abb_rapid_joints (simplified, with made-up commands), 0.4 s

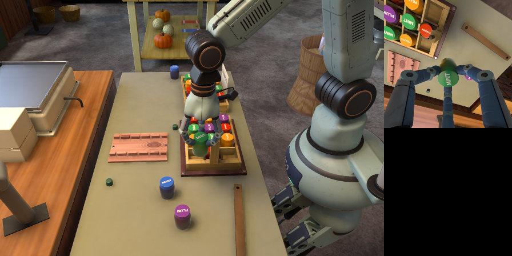R joints -14 5 115 -2 51 -69, 383 93 193, 1 0 -100, 11 99 1, 34, tips 0 -25 146, 22 13 146, -22 12 146. Torso joints 268. Base. Camera 436 700 715, -4 -78 -63, -100 4 1
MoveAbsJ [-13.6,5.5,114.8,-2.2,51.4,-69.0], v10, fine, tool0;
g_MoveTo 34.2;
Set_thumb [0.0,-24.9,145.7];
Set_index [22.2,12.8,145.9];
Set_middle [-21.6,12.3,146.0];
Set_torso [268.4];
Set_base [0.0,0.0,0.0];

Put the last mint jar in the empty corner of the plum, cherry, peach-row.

MoveAbsJ [-9.3,-4.4,118.7,-1.3,57.4,-90.3], v200, fine, tool0;
g_MoveTo 19.2;
Set_thumb [0.0,-7.0,137.5];
Set_index [-0.9,0.0,132.5];
Set_middle [1.9,-1.4,132.6];
Set_base [0.1,-0.1,0.0];
